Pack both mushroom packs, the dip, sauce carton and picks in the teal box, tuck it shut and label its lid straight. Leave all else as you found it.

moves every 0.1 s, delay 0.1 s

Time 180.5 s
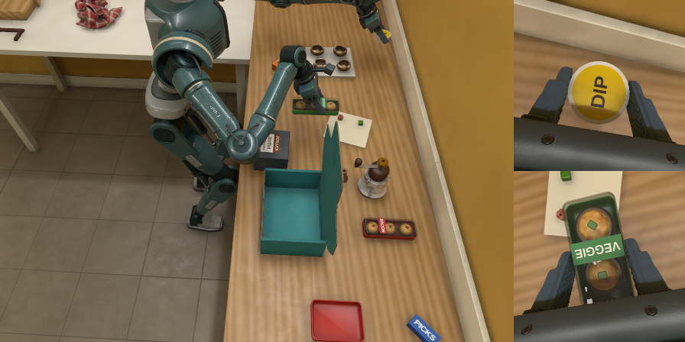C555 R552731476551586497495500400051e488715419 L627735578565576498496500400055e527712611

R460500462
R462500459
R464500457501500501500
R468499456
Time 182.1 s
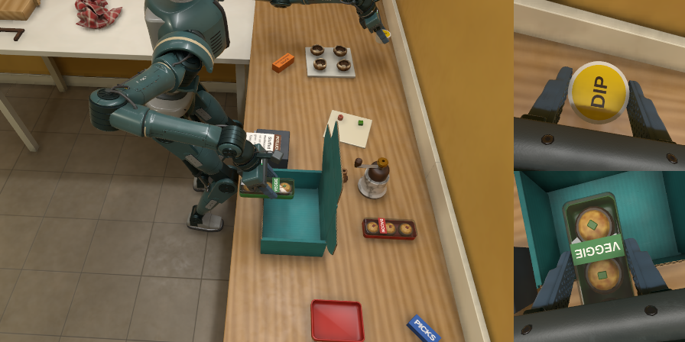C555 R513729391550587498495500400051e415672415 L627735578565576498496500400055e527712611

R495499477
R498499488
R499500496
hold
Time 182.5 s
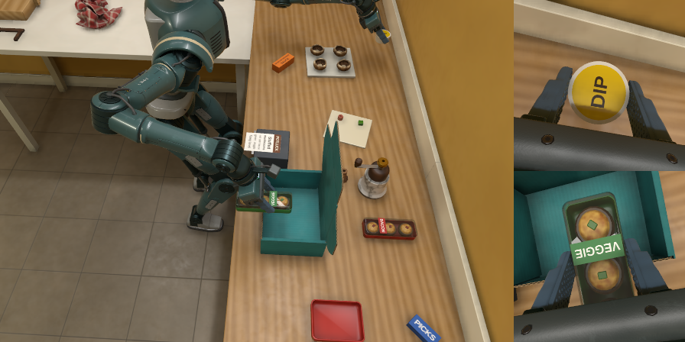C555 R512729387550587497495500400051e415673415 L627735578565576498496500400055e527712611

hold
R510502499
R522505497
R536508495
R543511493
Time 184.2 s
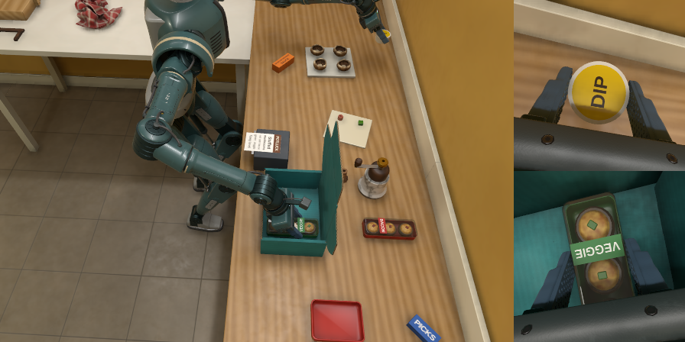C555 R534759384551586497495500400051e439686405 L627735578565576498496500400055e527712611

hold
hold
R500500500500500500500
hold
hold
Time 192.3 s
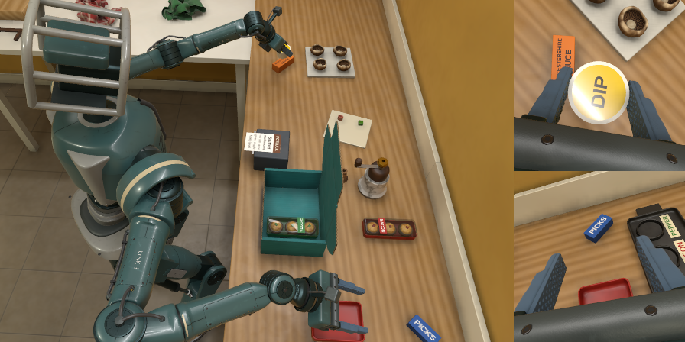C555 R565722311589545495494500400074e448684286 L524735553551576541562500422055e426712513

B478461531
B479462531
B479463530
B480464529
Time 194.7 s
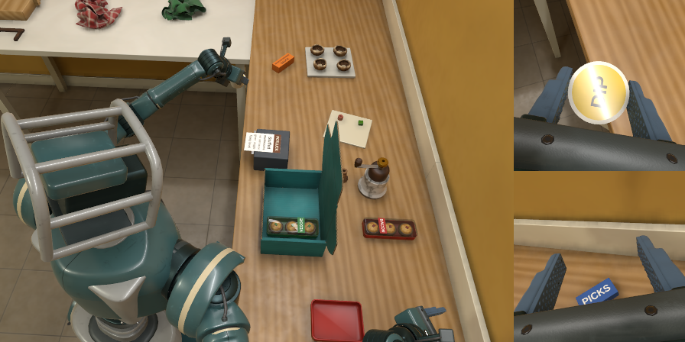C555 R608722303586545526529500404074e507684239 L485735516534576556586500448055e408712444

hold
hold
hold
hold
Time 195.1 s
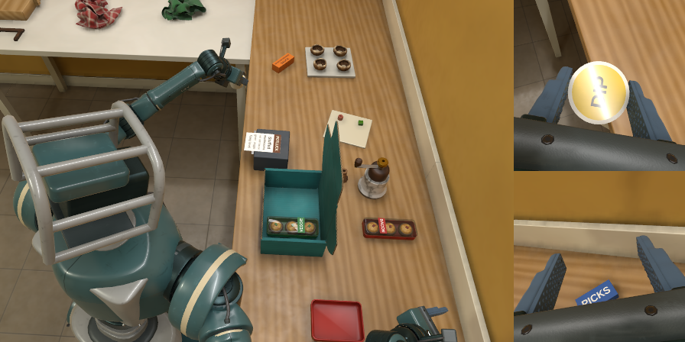C555 R609722303585545526530500404074e507684239 L485735515534576556586500449055e408712444

hold
R500504508500501503500 L494498493500502500500
R500507519499502506500 L486497486500504500500
R500512532498504509500 L476495479500506500500
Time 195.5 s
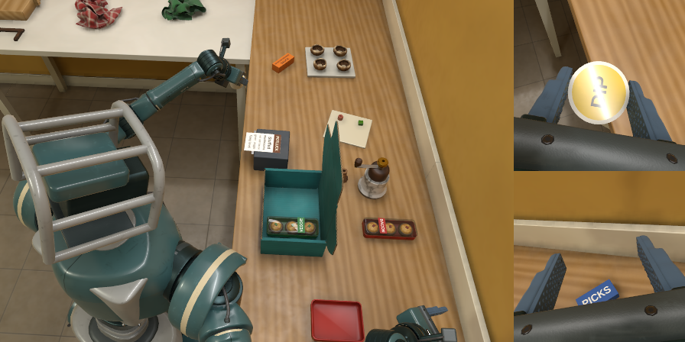C555 R609724307584548525528501404074e511683240 L483734512535575555584500446055e403714444

R500515540498505512500 L470494472500508500500
R499517546498505514500 L466493467500509500500
R499517548498506515500 L464493465500509500500
R499516550498506515500 L464492464500510500500
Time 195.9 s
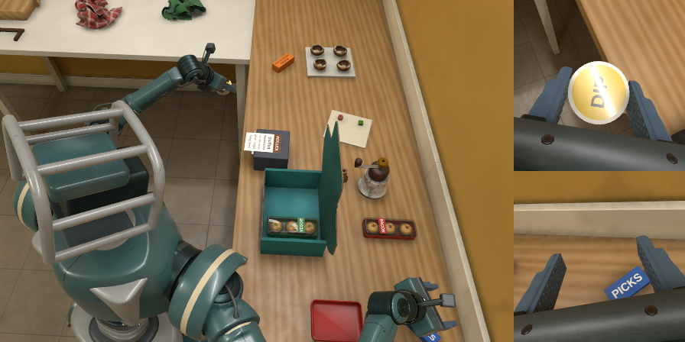C555 R609730323576562518522502402074e531685252 L471732500541575552578500438055e383720445

R499515550498506515500 L464493464500510500500
R499514550498506515500 L464493464499510500500
R499512550498506515500 L464493464499510500500
R499511550498506515500 L466493466500510500500
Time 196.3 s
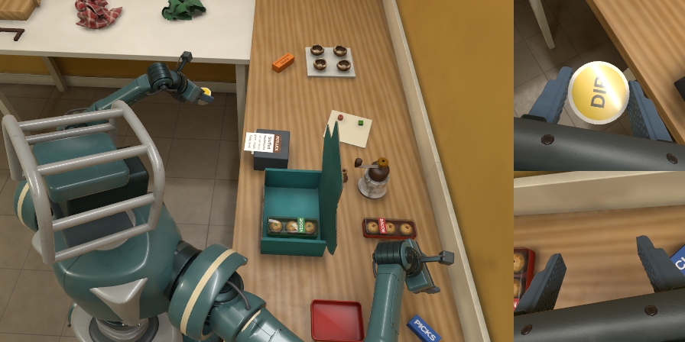C555 R608736345561579510512504401074e549693272 L456729485548575545568500427055e363720441

R499509551498506515500 L469494469500509500500
R498507551498505515500 L477495477500506500500
R498506551498505515500 L485497485500504500500
R498506549498505514500e510504563 L493499492
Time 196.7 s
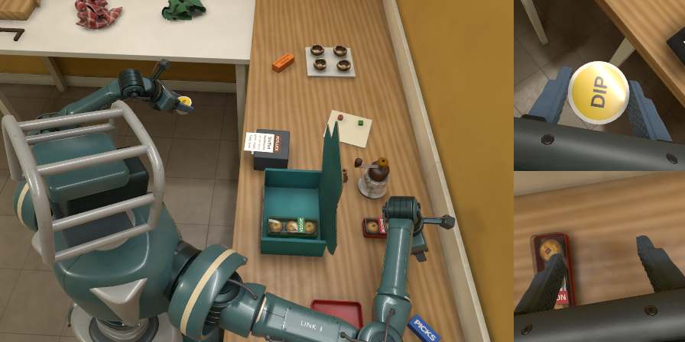C555 R608740369539592502501502400074e559699299 L444726472553575540560500420055e350718437

R498505544498505512500
R499502532499504509500
R499502520500503506500
R501500510
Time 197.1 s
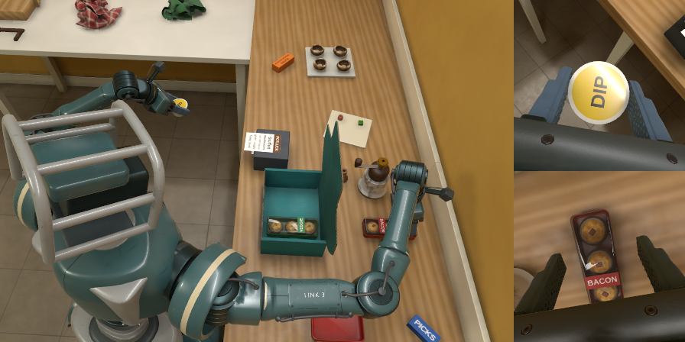C555 R607742383525597499496500400074e560700318 L443726472553575539559500419055e349718436

L500499500
R501500500500500500500
R500500499
R499501499
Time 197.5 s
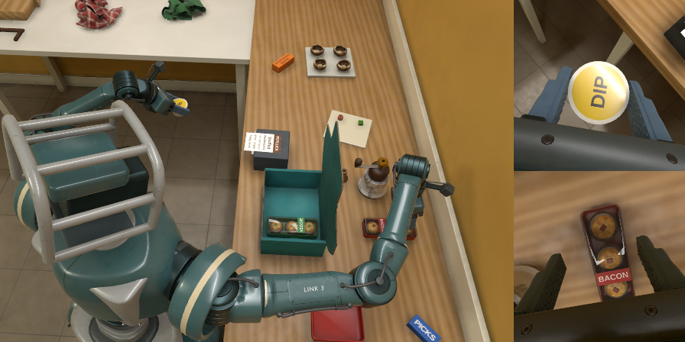C555 R607742385524597499495500400074e560699319 L443726472553575539559500419055e349718436

R495508499
R491516498500500500496
R489523498
R489526498500500500496
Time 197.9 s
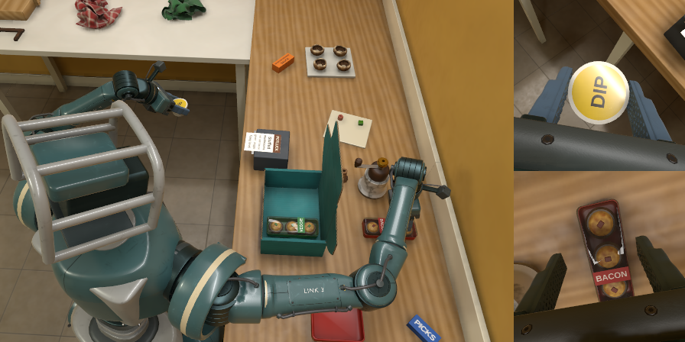C555 R605746384524597499495500400070e560702317 L443726472553575539559500419055e349718436

R493527499
R498526499500500500496
R501522499
R502517500500499500496
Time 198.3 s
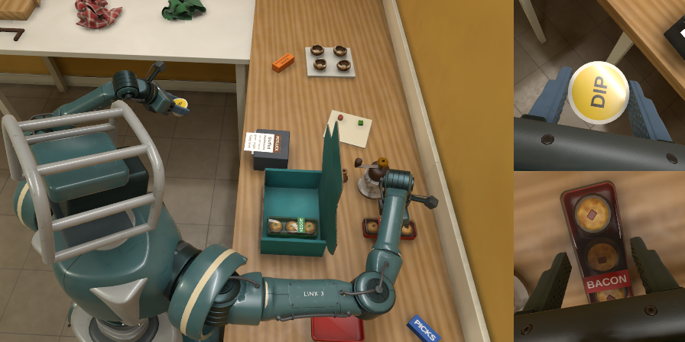C555 R603758384524597499495500400062e559706315 L443726472553575539559500419055e349718436

R501509500
R500503500500500500496
hold
R500500500500500500496
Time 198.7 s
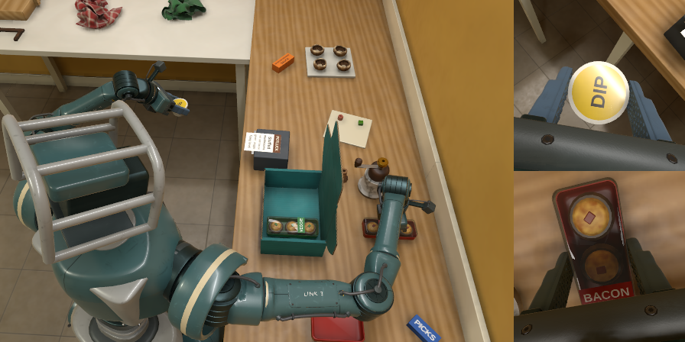C555 R603761384524597499496500400054e559706316 L443726472553575539559500419055e349718436

hold
hold
R500500500500500500496
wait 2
R500491500500500500496
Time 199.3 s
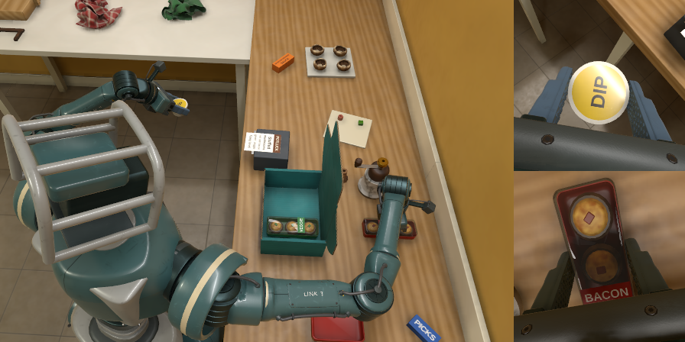C555 R603761384524597499496500400051e559706316 L443726472553575539559500419055e349718436

R500481500
R500469500
R500462500
R500460500
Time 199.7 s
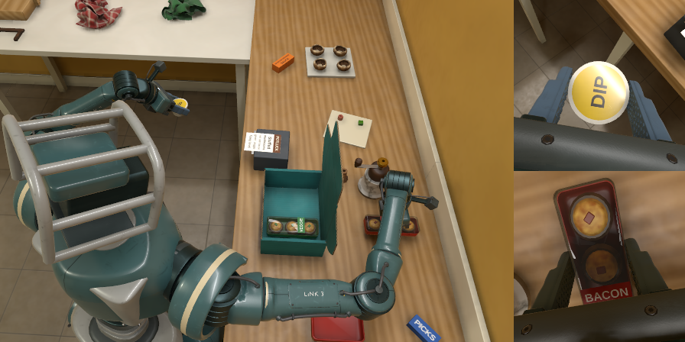C555 R603752384524597499496500400051e560703315 L443726472553575539559500419055e349718436

R500462500
R500470501
R500480501
R500491500
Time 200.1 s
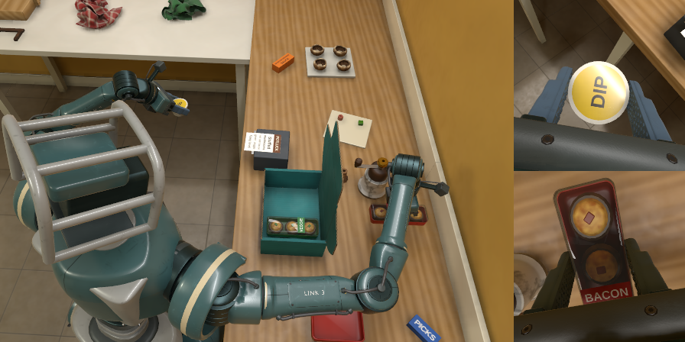C555 R603737384524597499496500400051e560699317 L443726472553575539559500419055e349718436

hold
hold
R500499500
B500502494
B501506482
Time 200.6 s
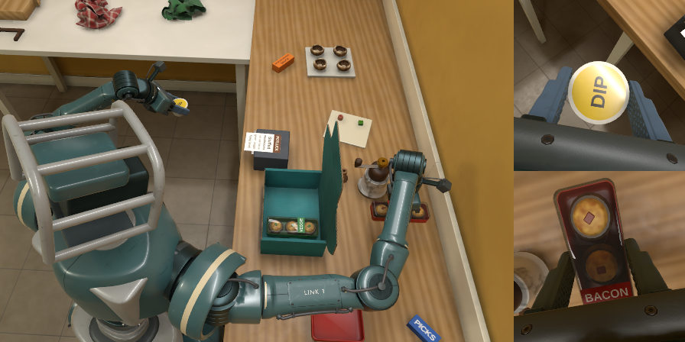C555 R603736383524597499495500400051e560698316 L444726472553575539559500419055e349718437

B501510469
B501514457
B502517447
B502520438
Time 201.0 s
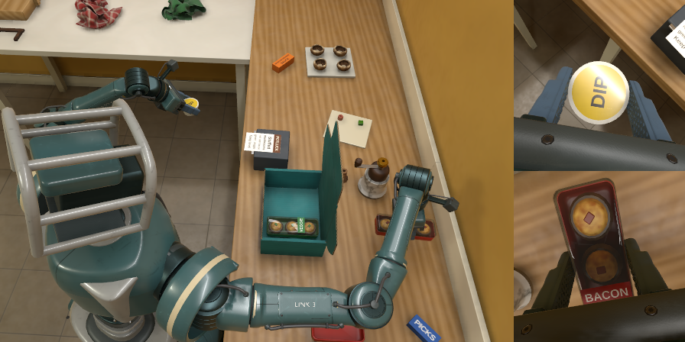C555 R604736365524597496483500401051e553698304 L456726472557575532549500413055e358718449

B503522431
B503524426
B503525423
B503525423
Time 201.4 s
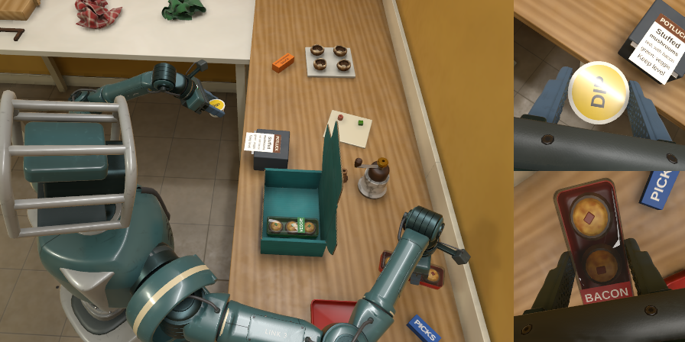C555 R599736333523597491462500407051e536698284 L478726469563575519529500404055e378718468

B503524425
R500500500 B503523429
B503521434
B503519442
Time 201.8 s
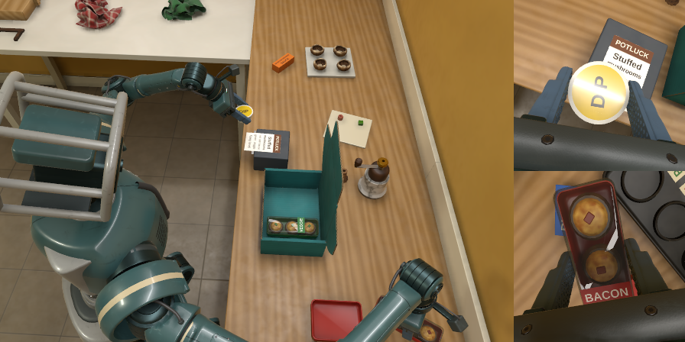C555 R588736302520597486443500418051e516698268 L499726462565575505508500400055e401718482

B502516452
B501512463
B500507475
B500503488
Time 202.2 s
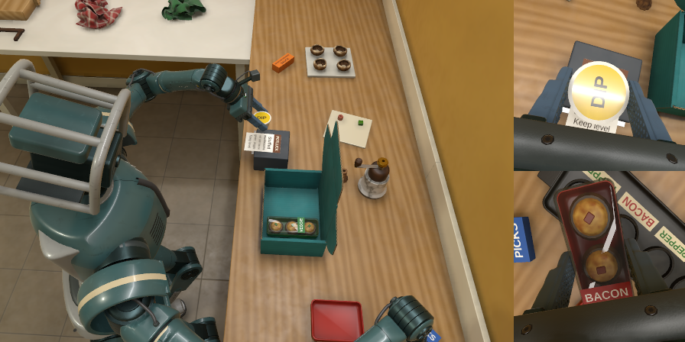C555 R578736286518597484434500425051e504698262 L510726455566575497495500400055e414718487

hold
hold
hold
hold
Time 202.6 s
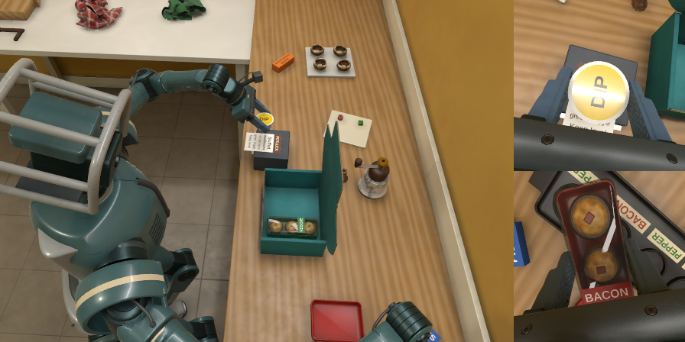C555 R579736286518597484434500425051e503698262 L510726455566575497495500400055e415718487

R492496504500499500500 L510500500
R482492508500498500500 L519500500
R471488514500497500500 L521500499
R464486520500495501500 L518500499500499500500
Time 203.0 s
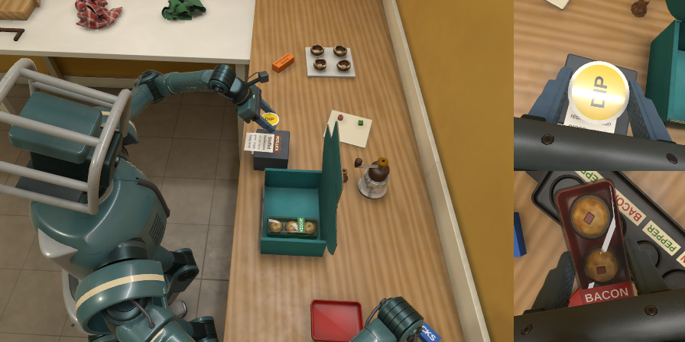C555 R570732291519597484436500423051e501698258 L517726455566575497495500400055e421719486

R459484525500494501500 L511499500
R458485529500494501500 L504499501500500500500
R459487532500494501500
R461488535501493500500 L499500500
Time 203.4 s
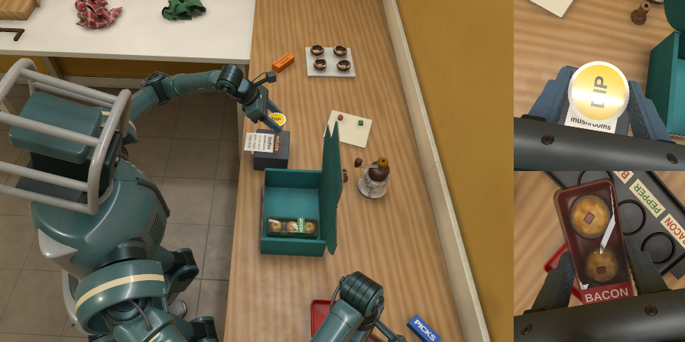C555 R554727302520597485443500418051e498697255 L519726456566575497496500400055e424719485

R463490538501492500500e505493505
R464493541500492501500e509486510 Le500500500
R467495543500493501500e511481514
R469496544500493501500e513480517
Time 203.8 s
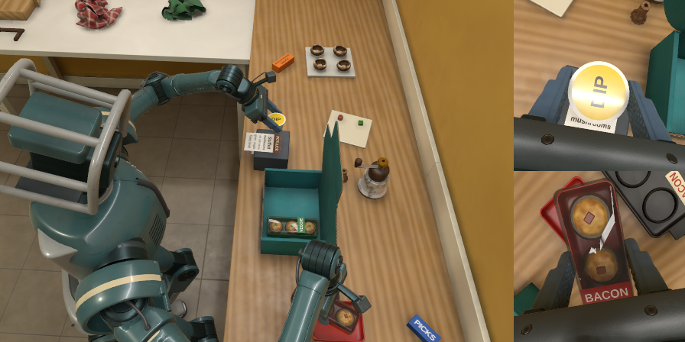C555 R538724321522597488453500412051e501692258 L519726456566575497496500400055e424719485

R469497544500492501500e515480523
R469497544500492500500e515480526
R470497545501492500500e515480530
R470497544501492501500e514479534
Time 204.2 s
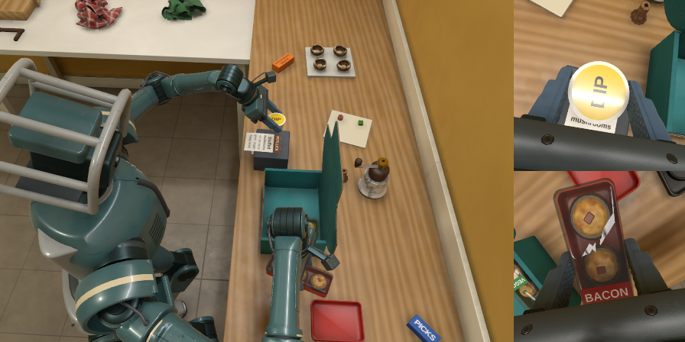C555 R526723338523597491463500407051e507683269 L519726456566575497496500400055e424719485

R470497544500492501500e513478537
R470497544500492500500e513484541
R470497544500492500500e512489543
R471498545501492500500e509491547
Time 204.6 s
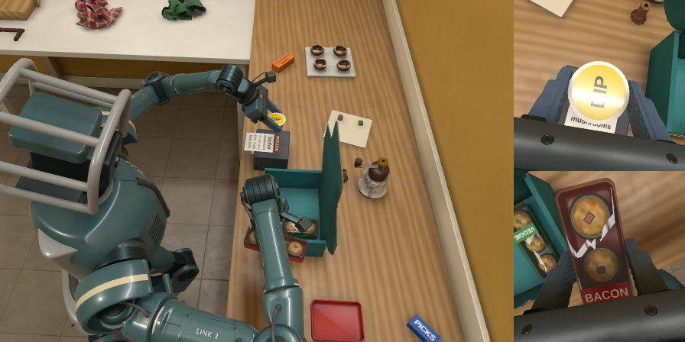C555 R513722357524597493474499403051e513676287 L519726456566575497496500400055e424719485

R474501547501492500500e507493549
R478504548500492500500e504495551
R484507549500492500500
R489510550501493500500
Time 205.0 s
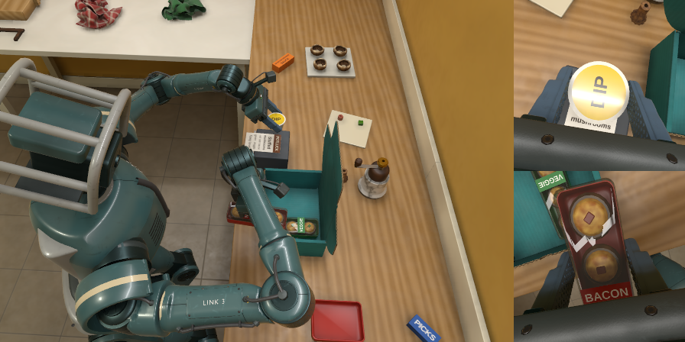C555 R504723378524597496486499401051e515674309 L519726456566575497496500400055e424719485

R494513548501493500500
R499514543500494500500
R501511532501495500500
R502507520501497500500
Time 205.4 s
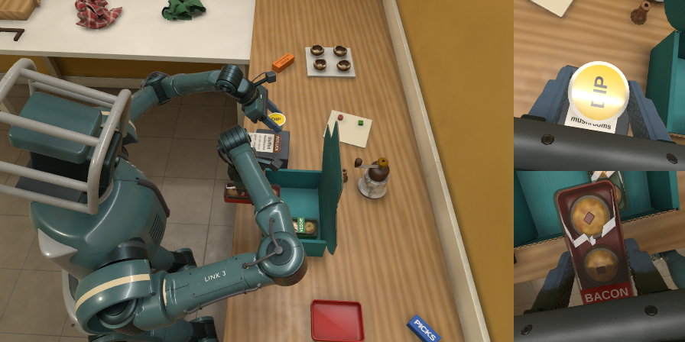C555 R502729396524597498494499400051e513677326 L519726456566575497496500400055e424719485

R502503509
hold
hold
hold
R510501502
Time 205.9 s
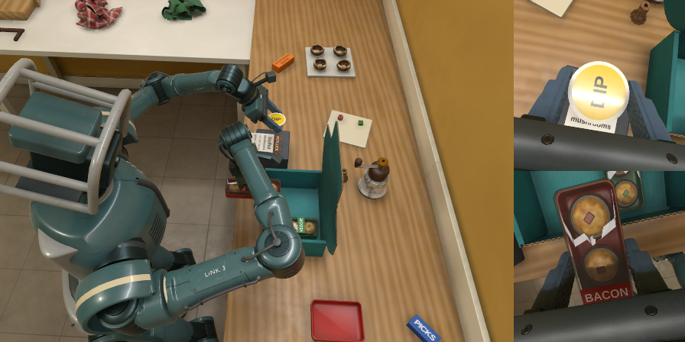C555 R503730398524597499495500400051e513677327 L519726456566575497496500400055e424719485

R521503504
R534504506
R544505509
R549506510
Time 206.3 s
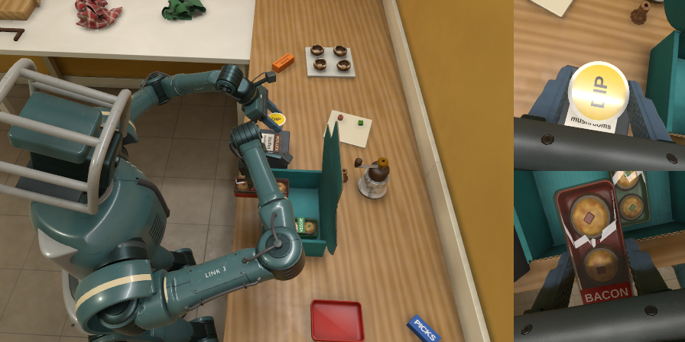C555 R516731401524597499495500400051e514680327 L519726456566575497496500400055e424719485

R548508510
R537515508500501499500
R522525505
R510532502
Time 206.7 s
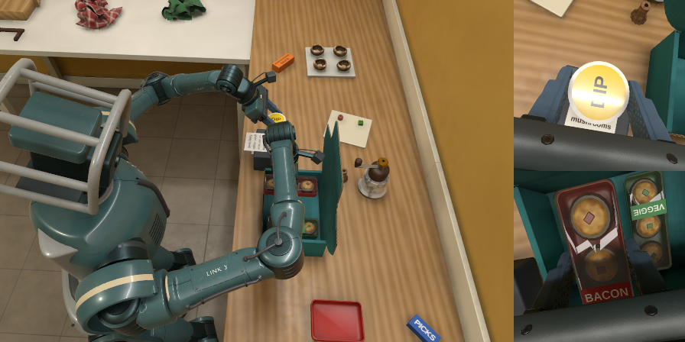C555 R532738404524597498494499400051e513684330 L519726456566575497496500400055e424719485

R503535501501500500500
R499535501
R499533500
R499525500
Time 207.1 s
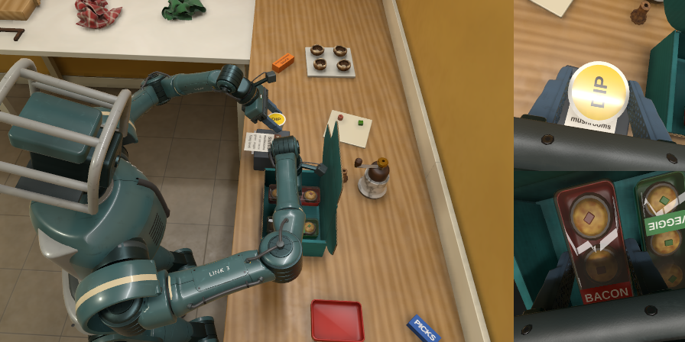C555 R533751404524597499494500400051e514692330 L519726456566575497496500400055e424719485

R500517500
R499512500
R499509500
R500505500
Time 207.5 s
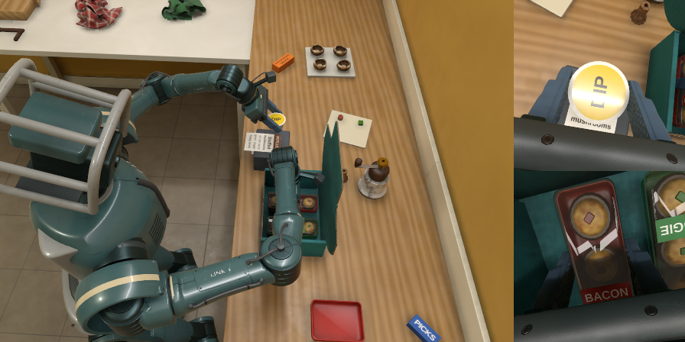C555 R533759404524597499494500400051e514695331 L519726456566575497496500400055e424719485

hold
hold
hold
R500500500500500500514
hold
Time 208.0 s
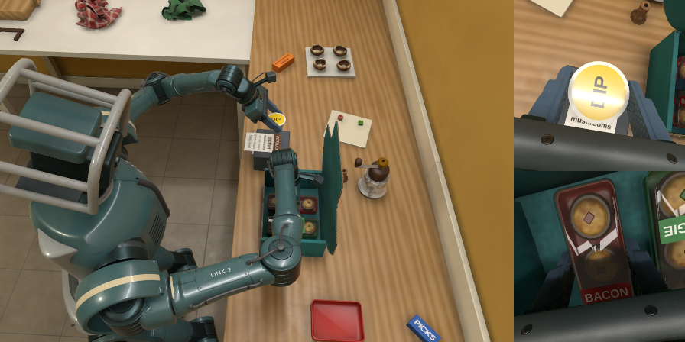C555 R533760404524597499494500400051e514696331 L519726456566575497496500400055e424719485

hold
hold
hold
hold
R499489500
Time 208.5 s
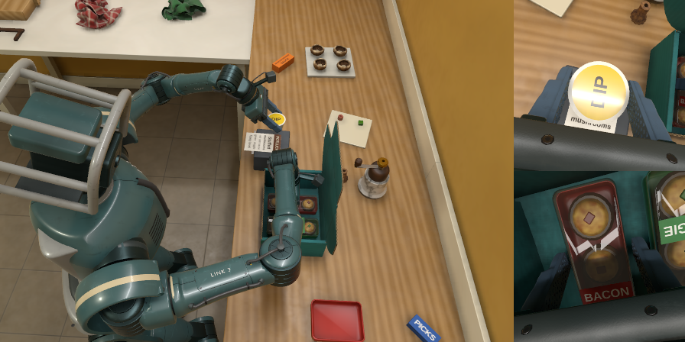C555 R533760404524597499494500400065e514696331 L519726456566575497496500400055e424719485

R498477500
R496464500
R495457500 L500500498
R495452498 L499500490
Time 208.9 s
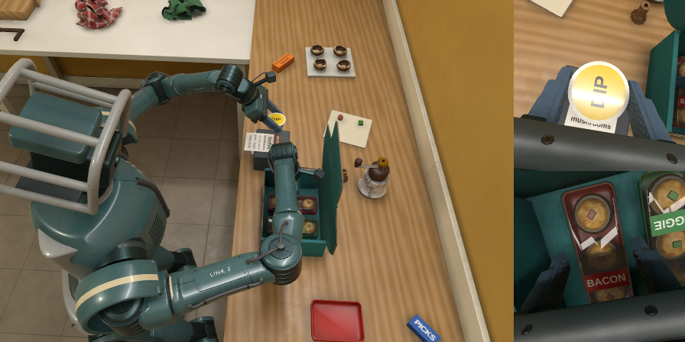C555 R532746404524597499494500400065e514689330 L519726455566575497496500400055e424719485

R494453494500499500505 L499501480
R491464478500496498500 L498501467
R488478461501494496510 L498501455
R486489450502493496500 L498502448
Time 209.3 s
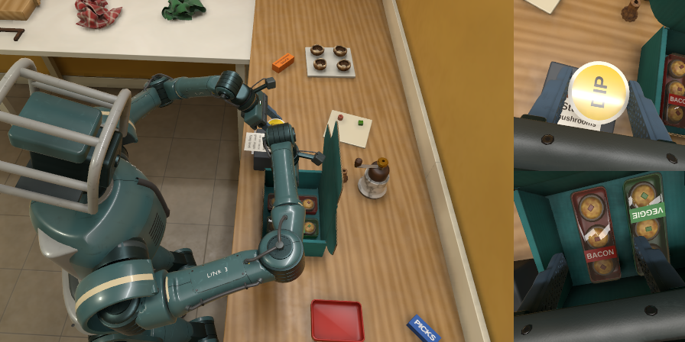C555 R528731398527596500498501400074e515680320 L518727445566575497496500400055e430721482

R486493447502492496505e503491442 L498502446
R486495447501492495500e499494442 L497502446500501500500
R486495447501492495506e495498442 L496502447
R486496447501491495500e490500442 L497502450
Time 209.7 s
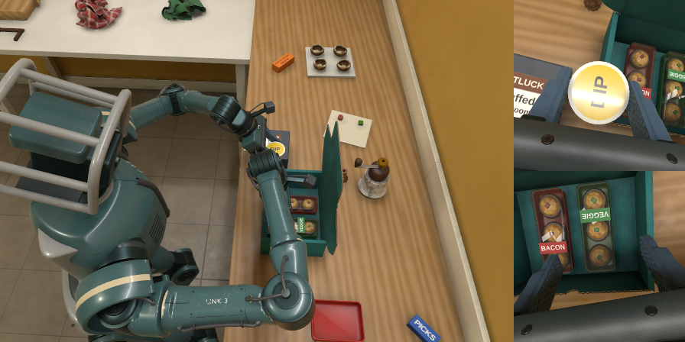C555 R521727373534594507512504401086e515678295 L517728419566575497495500400055e444724473

R488496446501491495506 L498502454
R493497446502491495500 L498501465
R501498446502491495504 L498501478e513498488
R512500449502490495500 L499500490e506495496
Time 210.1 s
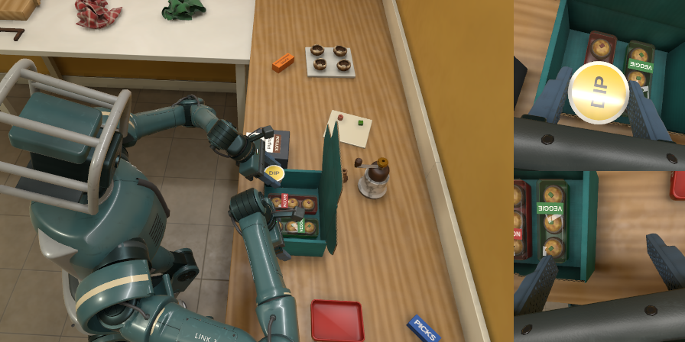C555 R519726350541590515525505403096e506681267 L516729404566575497495500400055e453724464

R523503453502490495500 L500500497
R535506460501491495500
R543507468501492495500
R549509476501493495500
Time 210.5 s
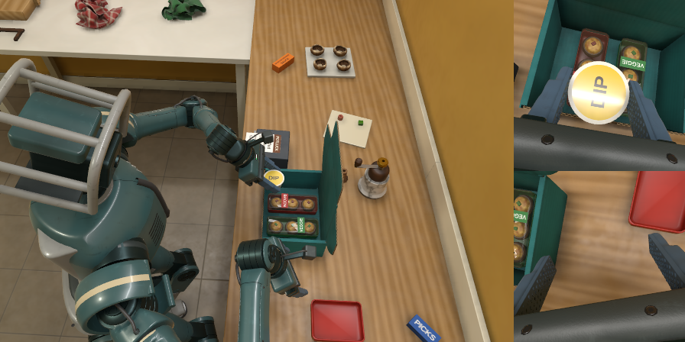C555 R530727334544587522537505407096e490689247 L516729403566575496495500400055e454724464

R552510482501493495500 L500500500
R553510484501494496500
R554510485501494496500
R553510486502494496500
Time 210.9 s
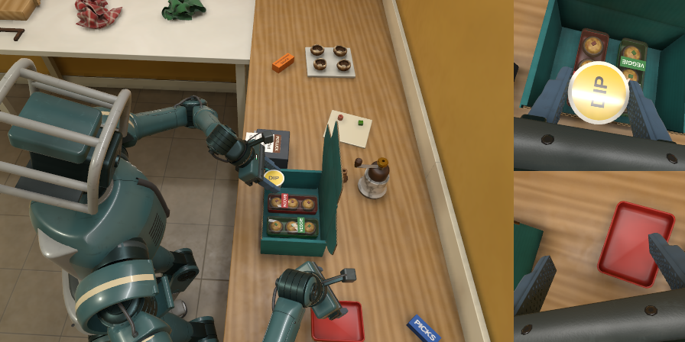C555 R552731325547584528546504411096e488692246 L516729403566575496495500400055e454724464

R553509487502494496500e509500508
R553509487501494496500
R554509487501494496500
R554510487502494496500
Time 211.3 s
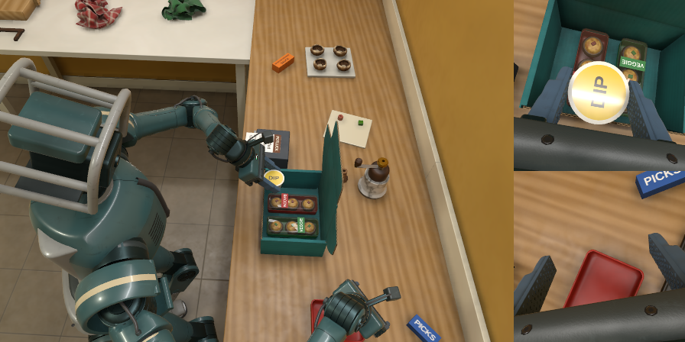C555 R575736319549581534554502416096e493692250 L516729403566575496495500400055e454723464

R553509487502494495500
R551509488501494495500
R546508490501495496500
R535506493501496497500
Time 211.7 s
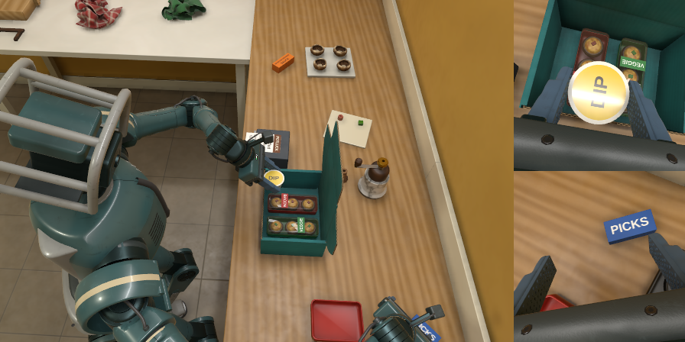C555 R599740311550577540562500422096e502696260 L516729403566575496495500400055e454723464

R523503496
R511501500501499499500
hold
hold
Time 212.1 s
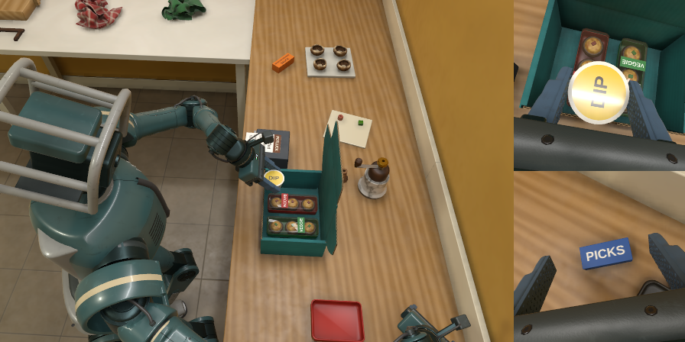C555 R605741310550575542564500423096e505698265 L516729403566575496495500400055e454723464

R500500501
L501501500
L508507502
L515514503
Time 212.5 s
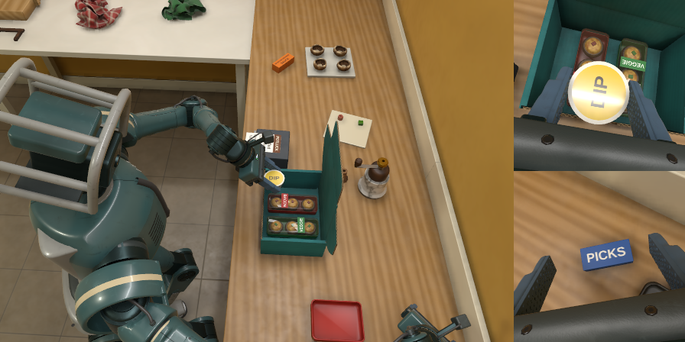C555 R605741310551575542564500423096e506698265 L519731404566575496495500400055e454724464

L518524504
L517531504500499500500
L510535503
L504534501
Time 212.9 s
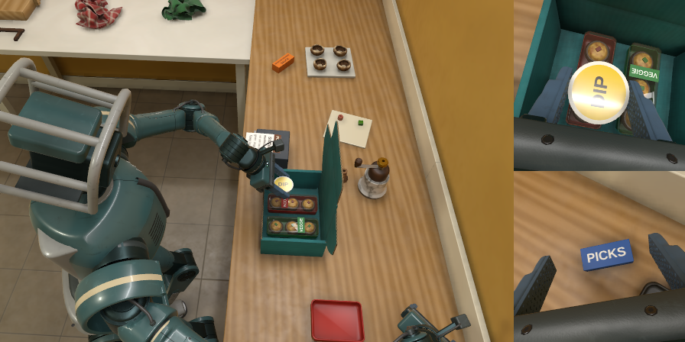C555 R605741310551575542564500423096e506698265 L524742405565576497496500400055e451729464

L500527500
L500519500
L500513500
L500510500
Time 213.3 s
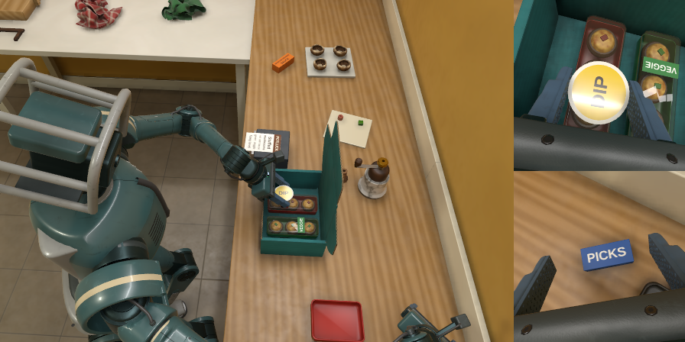C555 R605741310551575542564500423096e506698265 L524752405565576497495500400055e447733464

L500506500
hold
hold
hold
L500500500500500500513
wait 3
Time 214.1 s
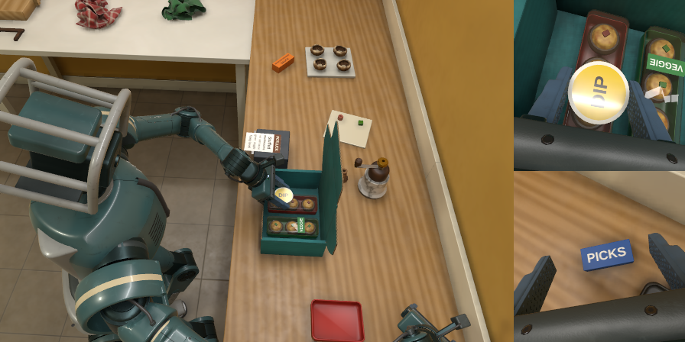C555 R605741310551575542564500423096e506698265 L524753405565576497495500400055e447734464

hold
hold
hold
hold
